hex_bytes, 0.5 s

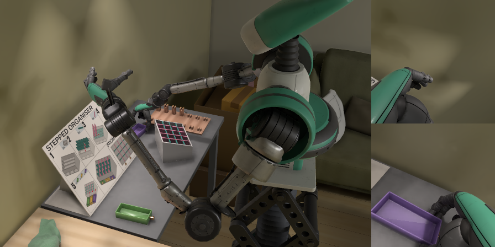R -190 1118 1668, -11 98 -16, -87 -2 48, 49, tips 15 13 125, 23 76 125, 6 77 125, -10 40 66, -22 39 60. L -211 587 1158, 26 -17 95, 95 -13 -28, 96, tips 15 12 123, 21 -106 124, 4 -106 125, -13 -107 122, -28 -104 102. Base. Camera 1920, 1 55 84, 100 -1 0

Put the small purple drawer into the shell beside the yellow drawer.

800800800800800800AD78148FB7CD7FD7A07EE8007967DD8018007DB80A8017D9800800800800800800000800800800800800800800800800800800800800800800800800800
